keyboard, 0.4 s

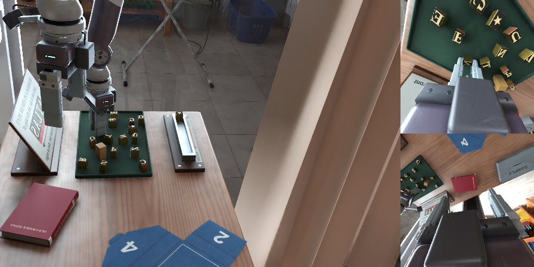R -185 397 669, 0 100 0, -13 0 -99, 94. L -201 675 1025, 0 100 0, 58 0 -81, 21. Base. Camera 1485, 6 54 84, 99 -12 0

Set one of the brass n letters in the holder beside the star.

L> d2 r12 x20
